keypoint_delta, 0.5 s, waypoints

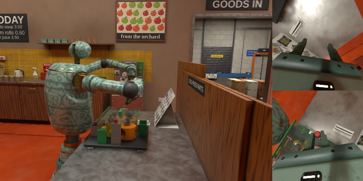R -60 340 1451, -38 75 54, 82 0 58, 21. L -37 316 1700, 0 100 1, -42 -1 91, 72. Base. Camera 1418, 0 17 99, 100 -2 0

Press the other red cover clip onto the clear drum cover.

R487504507506499503470499482 L500500500501500500501500500 B500500500
